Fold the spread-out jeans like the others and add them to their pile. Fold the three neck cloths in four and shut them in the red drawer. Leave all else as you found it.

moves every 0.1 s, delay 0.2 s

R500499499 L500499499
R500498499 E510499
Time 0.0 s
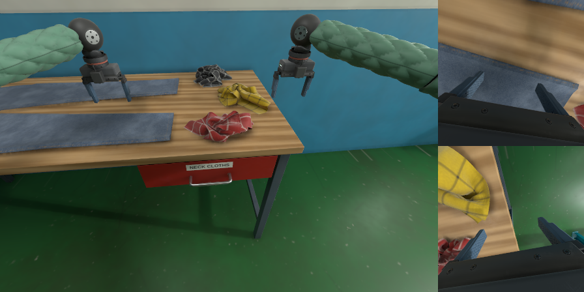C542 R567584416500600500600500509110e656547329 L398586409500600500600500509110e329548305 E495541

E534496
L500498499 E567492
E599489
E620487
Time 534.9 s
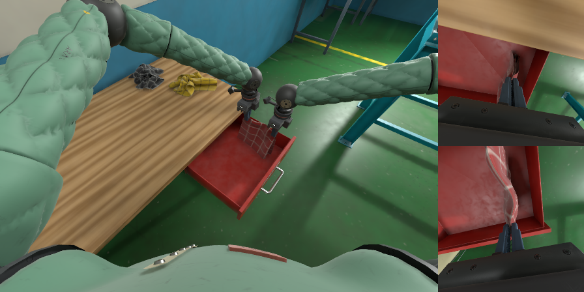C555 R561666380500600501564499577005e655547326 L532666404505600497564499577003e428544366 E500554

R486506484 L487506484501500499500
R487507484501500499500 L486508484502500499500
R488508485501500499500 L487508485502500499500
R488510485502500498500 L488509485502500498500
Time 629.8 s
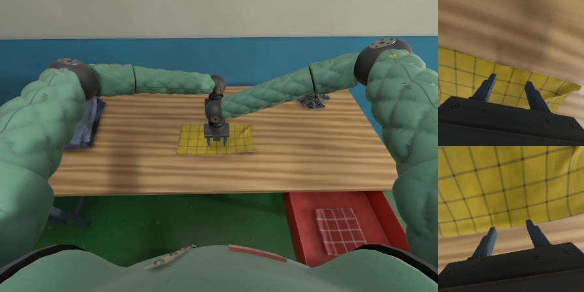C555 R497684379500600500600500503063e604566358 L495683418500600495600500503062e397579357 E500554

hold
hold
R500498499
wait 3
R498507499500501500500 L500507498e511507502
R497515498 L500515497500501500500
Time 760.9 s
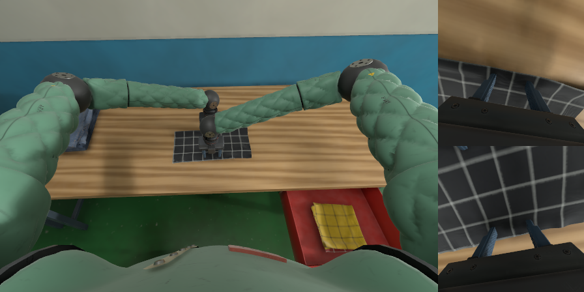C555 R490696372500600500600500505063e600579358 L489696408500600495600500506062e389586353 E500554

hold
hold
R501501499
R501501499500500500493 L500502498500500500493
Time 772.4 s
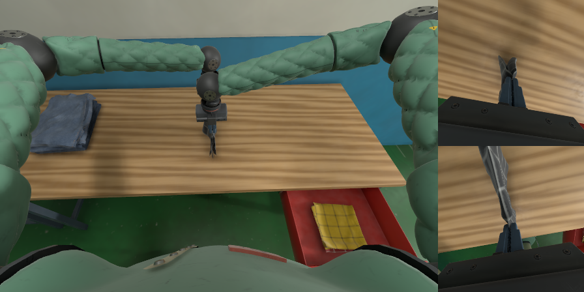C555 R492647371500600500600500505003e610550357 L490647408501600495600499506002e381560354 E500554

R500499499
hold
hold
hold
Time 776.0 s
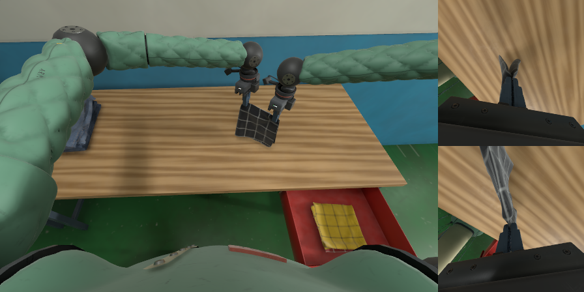C555 R557642382501600500562500578003e658541322 L528642405504600497562500578002e408562363 E500554

hold
hold
hold
hold
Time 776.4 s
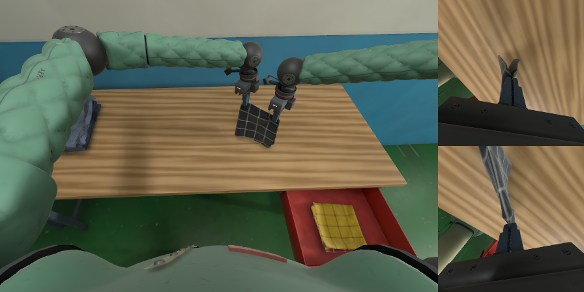C555 R557642381501600500563500578003e658541322 L528642405504600497562500578002e409562363 E500554

L498498499
hold
hold
hold
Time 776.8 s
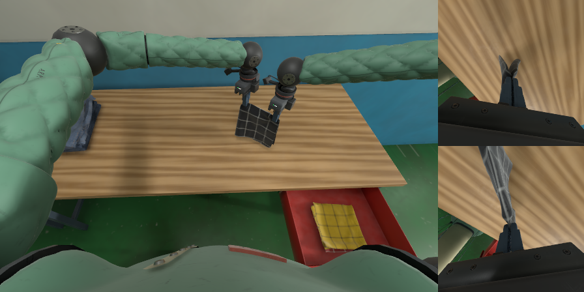C555 R557642382501600500563500578003e658541322 L528642405504600497562500578002e408562363 E500554

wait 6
B500500498
B500500491
B500500480
B500500469
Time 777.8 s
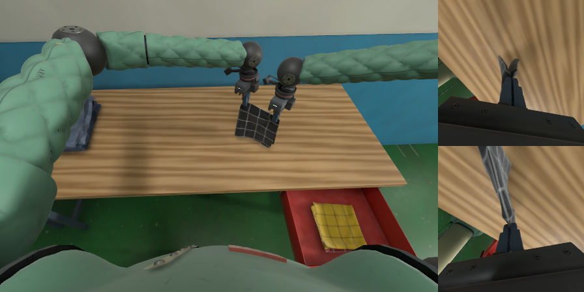C555 R557642381501600500563500578003e658541322 L528642405504600497562500578002e409562363 E500554

R500498498501500501500 B500500459
B500500450
B500500443
B500500436
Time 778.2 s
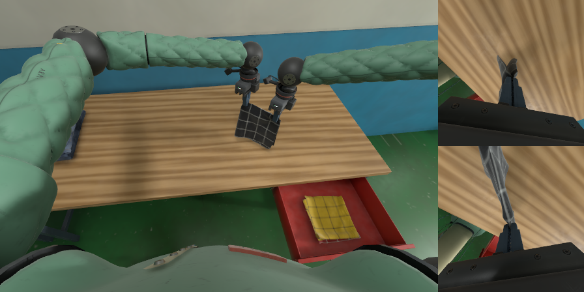C555 R557642381500600500563500578003e660541321 L529642404504600497562500578002e410562363 E500554

B500500430
B500500424
B500500421
B500500422
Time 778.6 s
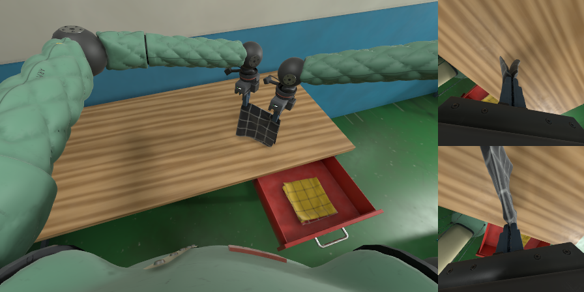C555 R557642381500600500563500578003e659541321 L528642404504600497562500578002e409561363 E500554

B500500422
B500500424
B500500426
B500500433
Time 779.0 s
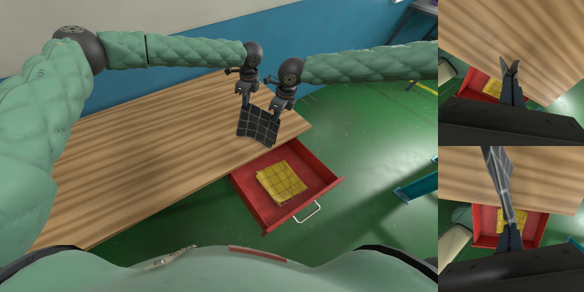C555 R557642381500600500562500578003e658541321 L528642404504600497562500578002e408561363 E500554

B500500438
B500500446
R499499499 B500499454
B500499464
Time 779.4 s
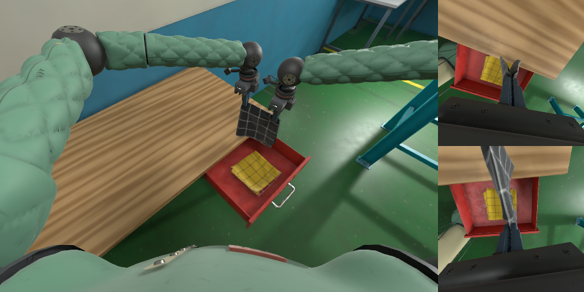C555 R556642381500600501562500578003e658541322 L527642405504600497562500578002e408561363 E500554

B500500474
B500500486
hold
hold
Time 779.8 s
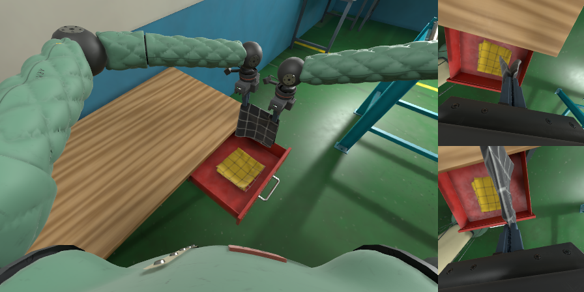C555 R556642382500600501562500578003e658541322 L527642405504600497562500578002e407562363 E500554

hold
hold
hold
hold
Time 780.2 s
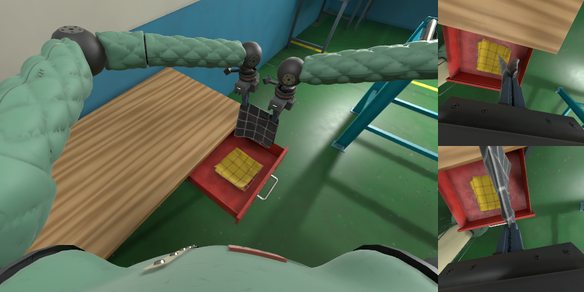C555 R557642382500600500562500578003e659541322 L528642405504600497562500578002e408562363 E500554

hold
hold
hold
hold
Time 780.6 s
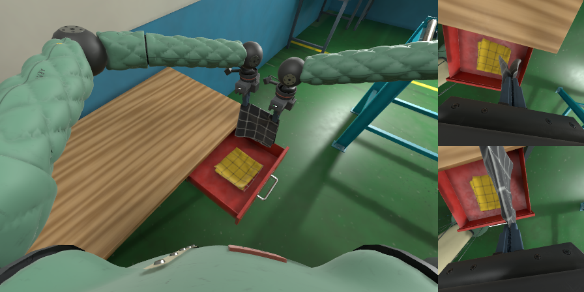C555 R557642381500600501562500578003e658541322 L528642405504600497562500578002e408562363 E500554

hold
hold
hold
hold
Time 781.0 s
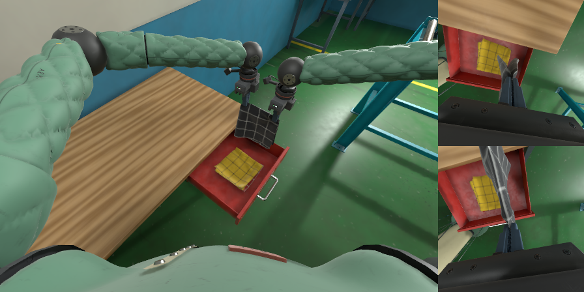C555 R557642381500600500562500578003e659541322 L528642405504600497562500578002e409562363 E500554

hold
L498498499
hold
hold
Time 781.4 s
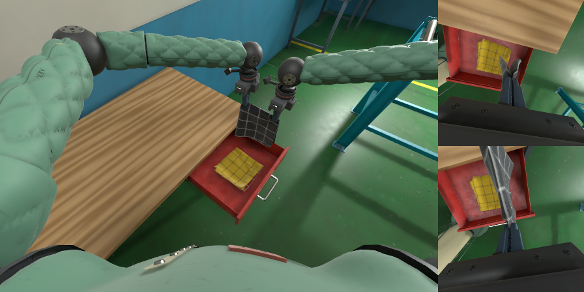C555 R557642381500600500562500578003e659541322 L528642405504600497562500578002e408562363 E500554

hold
hold
R501505500 L502506500
R504513502 L505513502
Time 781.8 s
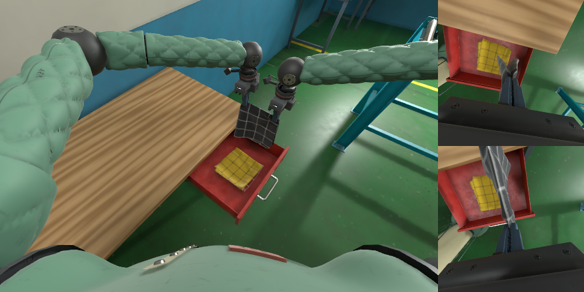C555 R557642381500600500562500578003e659541322 L528642405504600497562500578002e408562363 E500554

R507522504 L508522504
R509527506 L509527506
R509528506500501500500e495514506 L509528505500501500500e522519501
R508528504e493513508 L508527505
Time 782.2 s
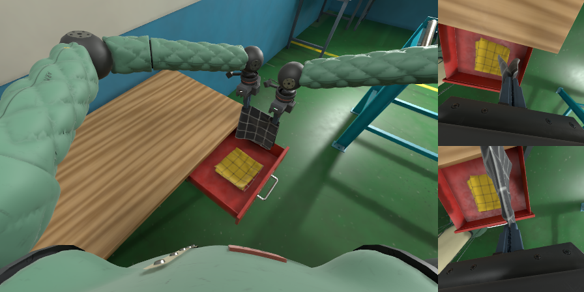C555 R559648383500600500562500578003e659544322 L530648406504600497562500578002e412566364 E500554

R505525503 L505524504
R503524501 L503525501
R501523501 L501524501
R500524500 L501523501
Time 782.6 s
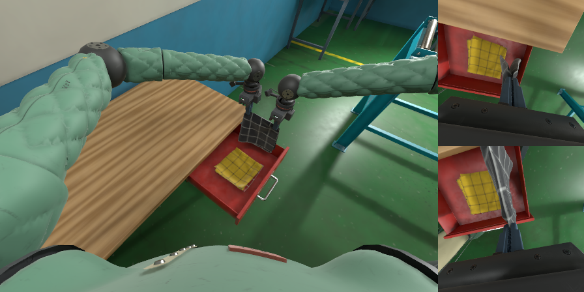C555 R562661385500600500563500578003e657549323 L534661408504600496563501578002e418572363 E500554

R500523500 L500522500501501500500e513516498
R500522500e491513509 L500521500e513515498
R500521500e490512509 L500521500e514516498
R500520499e491513508 L500521499
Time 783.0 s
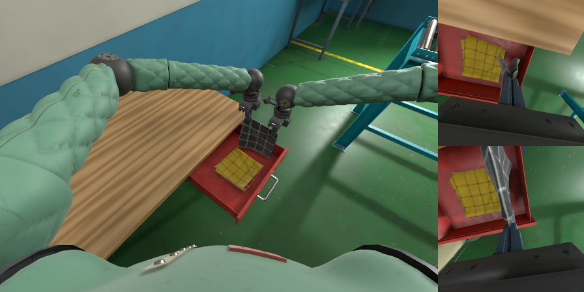C555 R563672386500600500563500578003e656555325 L535672409504600497563500577002e421579363 E500554

R500519499 L499519499
R499518499 L499517499
R499513499 L499513499
R499509498 L499509499
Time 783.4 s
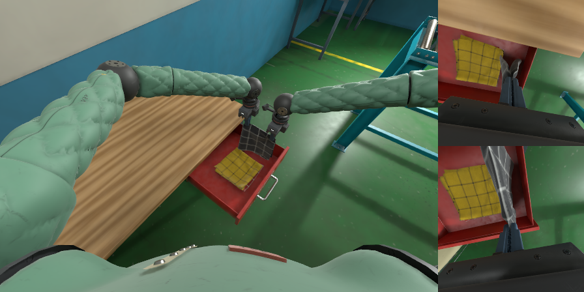C555 R563682386500600500563500578003e653559327 L535682410504600497563500577002e423584362 E500554

R499503499 L500503499
L500499499
R500498499
hold
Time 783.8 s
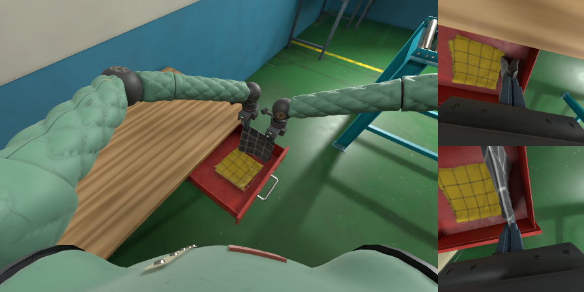C555 R563686386500600500563500578003e652562328 L535686410504600497564500577002e424587361 E500554

hold
hold
L500498499
R500499499
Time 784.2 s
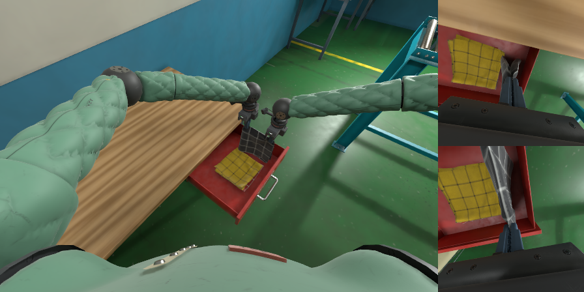C555 R564686386500600500563500578003e652562328 L535686410504600497564500577002e424587361 E500554

L500498499
R500498499
hold
hold
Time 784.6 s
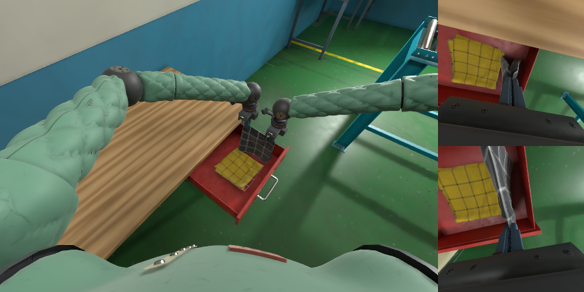C555 R564687386500600500563500578003e652562328 L535686410504600497564500577002e425587361 E500554

hold
hold
hold
hold
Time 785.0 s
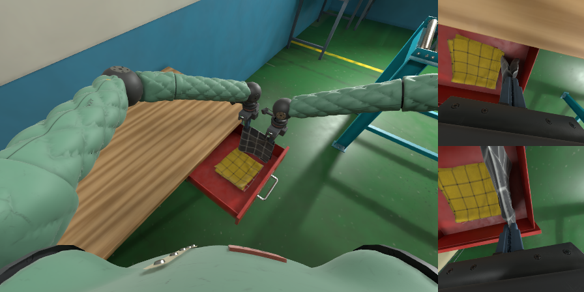C555 R564686386500600500563500578003e652562328 L535686410504600497564500577002e425587361 E500554

hold
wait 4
R497499496 L497498496
R494499492 L494498492
R491499489 L491499489
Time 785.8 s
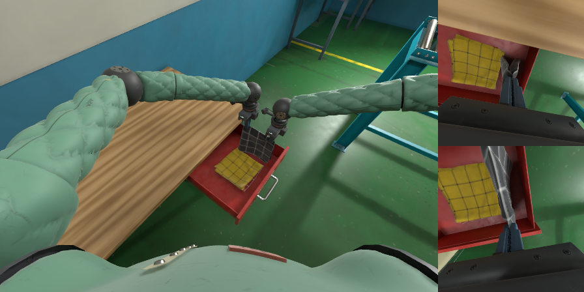C555 R564686386500600500563500578003e652562328 L535686410504600497564500577002e425587361 E500554

R488499487 L488500488e495502499
R488499485e492503507 L487500486
R488500485 L488500486
R488501486 L489501486
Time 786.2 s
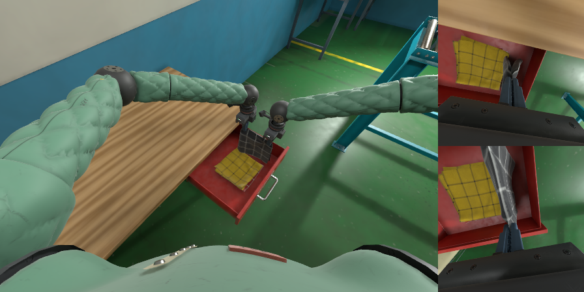C555 R560687383500600500563500578003e652563328 L532686406504600497564500577002e420586361 E500554

R489502487 L489501487500500499500
R489502487501500499500 L489502487501500499500
R489504487502500498500 L489504487502500498500
R490505487503500498500 L489505487502500498500
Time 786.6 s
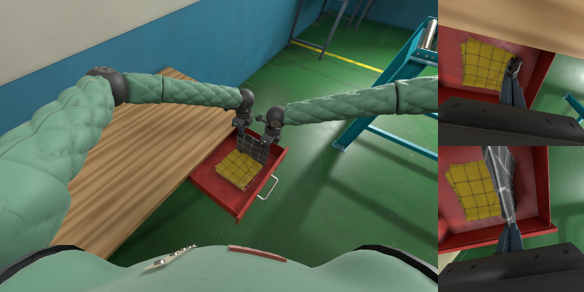C555 R555688376500600501563500578003e651564329 L527688400505600497563499577002e414586360 E500554

R490506487503501498500 L489507487502500498500
R490508487502500498500 L490508487502500498500
R489509487502500498500 L490509487503500498500e492507496
R489510486503500498500e487510510 L489511487503500498500e491507495
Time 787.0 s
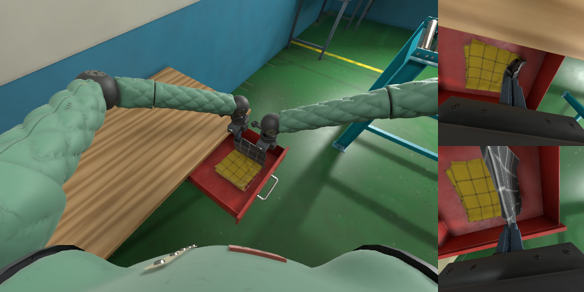C555 R552691372503600504563495577003e649566331 L523690395507600500563495577002e407588358 E500554

R489512486503500498500 L488512486502500498500e492509495
R489513486502500498500 L488513486502500498500
R489513486502500498500 L489512486503500498500
R489512486502500498500 L489512486503500498500
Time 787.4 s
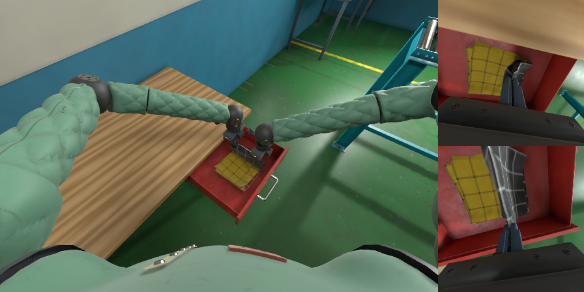C555 R547697366506599508563490577003e645570334 L518696389510599504563490577002e402590356 E500554

R489512486503500498500 L489513486502500498500
R489513486503500498500 L489513487502500498500
R489513487503500498500 L489513486502500498500
R488514486502500498500 L488514486502500498500e492510493
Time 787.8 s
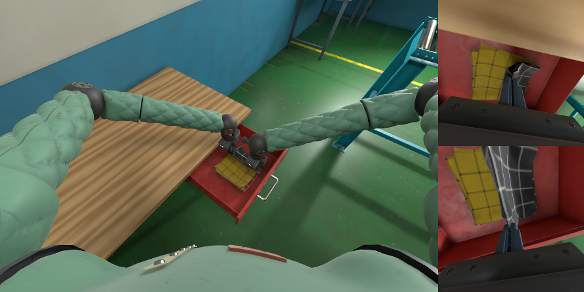C555 R542703360509599512562485577003e641576336 L514703384513599508563485577002e396594353 E500554

R488514485502500498500 L488514486503500498500e492509493
R489513486502500498500 L489513486503500498500e492510493
R489513486503500498500 L489514486502500498500
R491512488503500498500e484514506 L490512488502500498500
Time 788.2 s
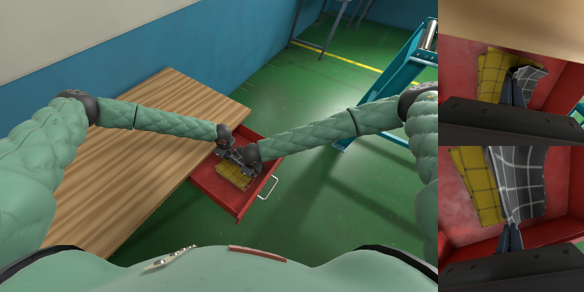C555 R538710354512598515562481576003e635583338 L509709378516598512562481576002e391598349 E500554

R491512488502500498500e484513506 L491511488502500498500
R491511489502500498500e485513505 L491511489502500499500
R492510490 L491510489502500499500
R492508490501500499500 L492509490502500499500
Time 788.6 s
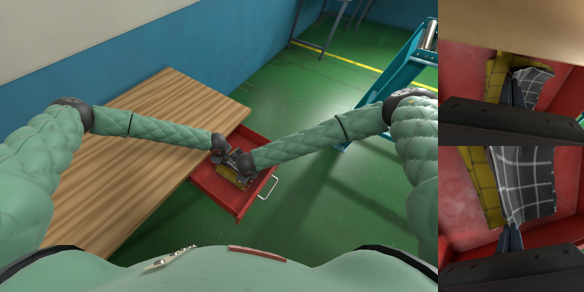C555 R534715350515597518561477576003e630589340 L506715373519597514561477575002e386602346 E500554

R493507491502500499500 L493508491502500499500
R494507492 L494507491
R494507492501500499500 L494506492501500499500
R495505494501500499500 L495505495
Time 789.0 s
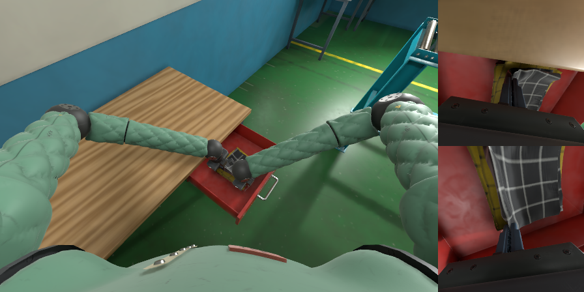C555 R531719346516597520561474575003e626594341 L502719369520596517561474575002e382605342 E500554

R497502496 L497503496501500499500
R499500497
hold
hold
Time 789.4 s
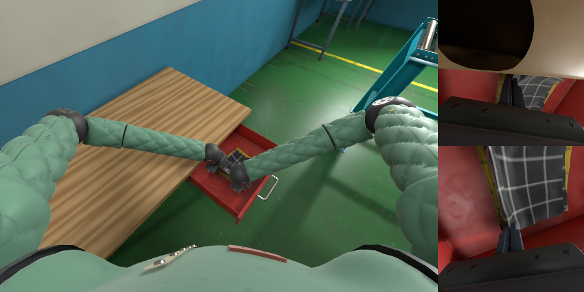C555 R529722344517596521561473575003e623598341 L501722367521596518561472574002e380607340 E500554

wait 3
R500499499500500499510 L499499499500500500510
R500499499500500499505 L499499499500500500507
hold
L500498499500500500497
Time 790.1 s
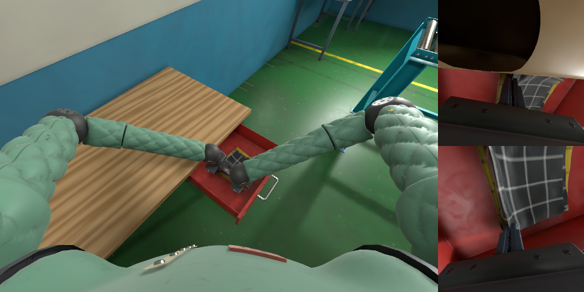C555 R529722344517596521561473575003e623598341 L501721367521596518561472574002e380608340 E500554

hold
L500499499500500500506
hold
hold
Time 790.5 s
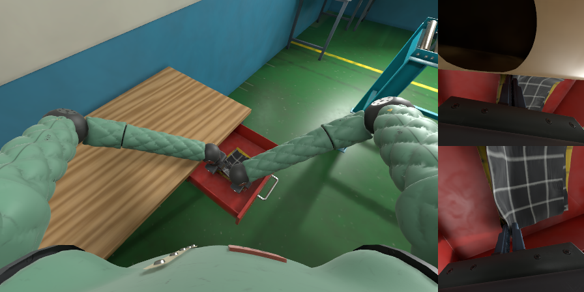C555 R529722344518596521560473575007e623598341 L501721367521596518561473575002e380608340 E500554

R499499499500500500508 L500498499500500500508
hold
hold
L499499499
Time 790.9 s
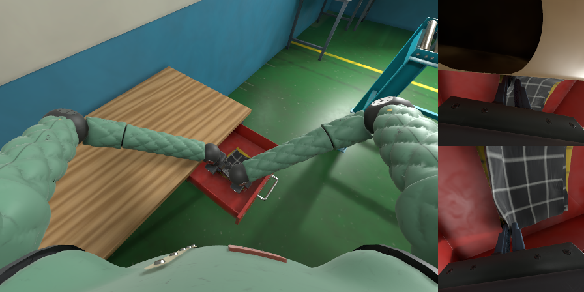C555 R529722344518596521561473575010e623598341 L501721367521596518561473575014e380608340 E500554

R500498499501500500503 L499499498500500500504e504498503
R498498497 L498499497
R496498495 L497498495
R494496492 L494496492
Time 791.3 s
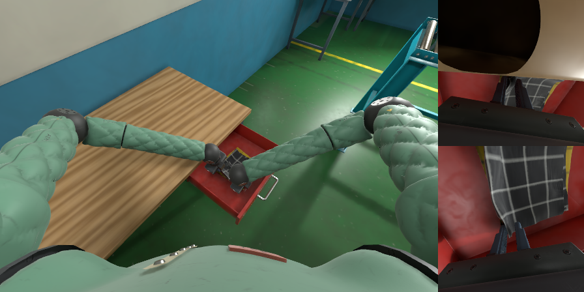C555 R529722344518596521561472575018e623598341 L501722367521596518561473575018e380607340 E500554

R492493489e493500504 L492493489
R491488488e494497505 L491487488
R491483489500500500503e496496504 L490482489
R494481492498500501500e501493502 L494481493500500501500
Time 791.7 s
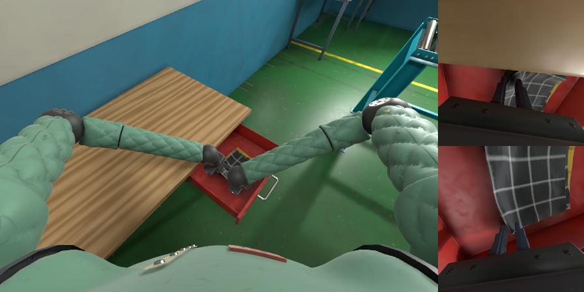C555 R527720341517596522561472575018e621599342 L498720364521596518561473575018e377607339 E500554

R497480496497500502500e506489501 L497481496498500503503
R498475497496500504500e511483501 L498475497497500505500
R499468497494500505500 L497467495496500507500
R499464497494500505500 L495464495496499507500e505474514
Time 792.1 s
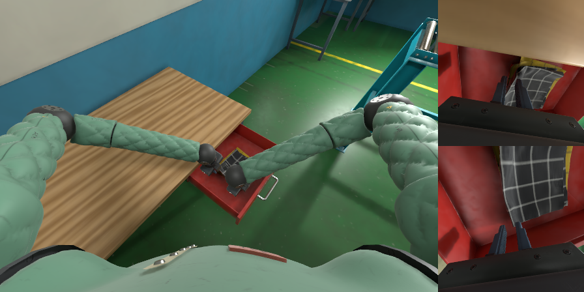C555 R525713338516597519561475575021e623596343 L496713361520597517561475575018e374602339 E500554

R499462498494500505503 L495463495495499507500
R502462497494500504500 L495462496495500506500
R505462498494500504500e519474495 L494462495495500505500
R508461499495500504500e522471493 L493461496494500505500
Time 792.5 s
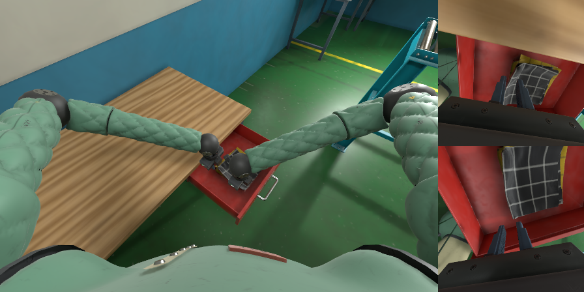C555 R524698337508599511562486577024e630586342 L494698360510599511562485577021e374591344 E500554

R510463500495500504500e523474490 L493463497494500505503
R510469500496500503500e519478491 L494468497496500504500
R508477500497500502503 L496477497497500502500
R504487500 L498487499498500501500
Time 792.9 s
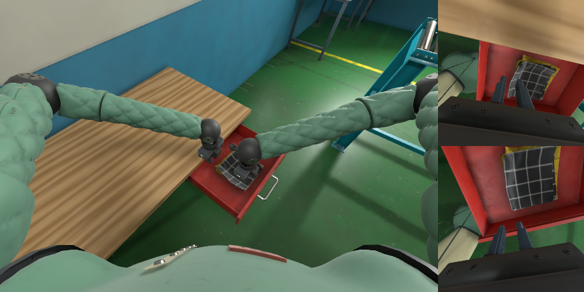C555 R527682337502600503563496578024e640574338 L491682358502600503563496577021e373581347 E500554

R501495499
hold
hold
L499499498
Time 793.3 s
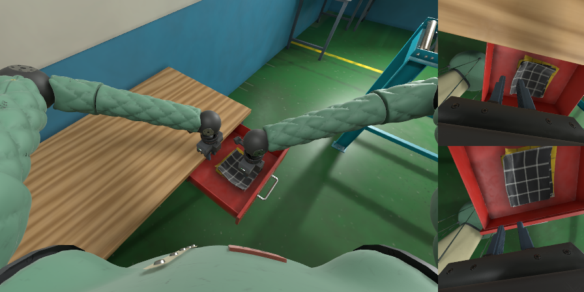C555 R529676337500600500563500578027e644570336 L490676358500600500563500578024e372577347 E500554

hold
hold
hold
R502499499501497501500 L498497498
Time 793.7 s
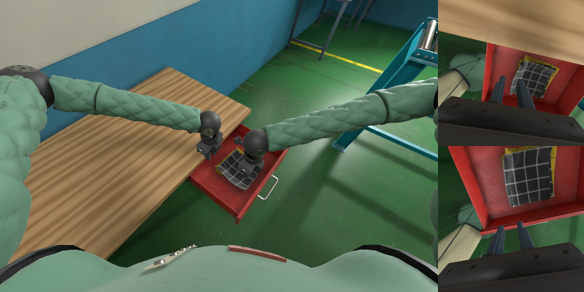C555 R529676337500600500563500578027e644570336 L490676358500600500563500577024e372577347 E500554

R506499499503493502500 L496494497
R510500499505489503500 L495491496
R512500498506486503500 L493489495500500500503e495492499
R513501498506485503500 L492488495
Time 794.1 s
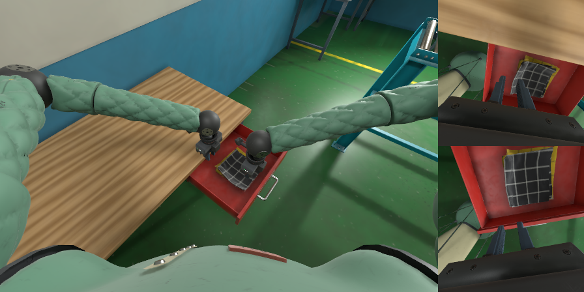C555 R531676337498600503557499582027e646569334 L489674357500600500563500577024e371577347 E500554

R514502498506485503500 L492488496500500500505
R514503499507485503500e515494486 L491489496
R513503498507485503500 L490489496
R513503498506485503500 L490489495
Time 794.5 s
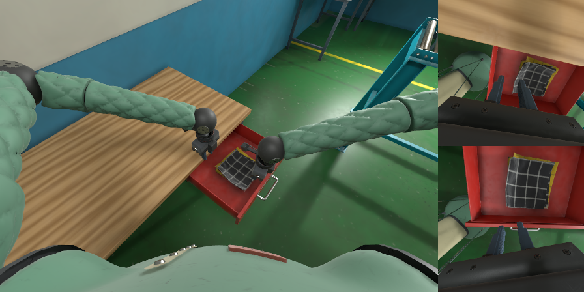C555 R537677337491599511538493592027e653568327 L486670356500600500563500577029e368573346 E500554

R513504497506485503503e519503478 L490489495500500500503
R513505497507485503500e522510472 L489489496
R514506497507485503500e521512470 L489489496
R514505497507485503500e518505474 L489489495
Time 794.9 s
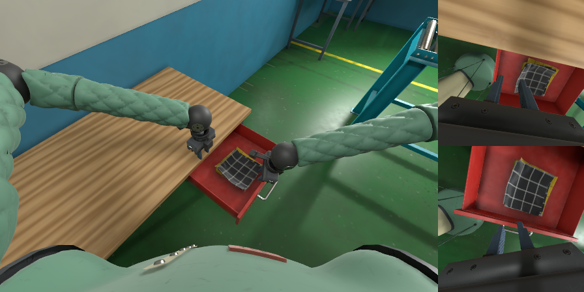C555 R543679336484597518516485598029e662566319 L482665354500600500563500577032e363570343 E500554

R513506497507485503500e515501478 L488489495500500500503
R512506497507485503500e515503476 L488489496
R513507497507486503500e516505473 L488489496
R515507497509487502500e514503475 L488489496
